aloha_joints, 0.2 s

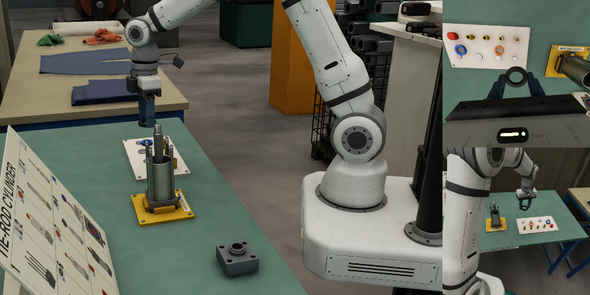R joints 11 23 99 1 57 -45, 577 -98 156, 0 1 -100, -55 83 0, 45. Torso joints 474. Base. Camera 229 1040 573, 12 -91 -39, -99 -14 1
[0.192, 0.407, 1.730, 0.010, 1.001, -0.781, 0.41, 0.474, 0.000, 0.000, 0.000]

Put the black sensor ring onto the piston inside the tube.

[0.116, 0.317, 1.778, 0.015, 1.043, -0.672, 0.35, 0.474, 0.000, 0.000, 0.000]
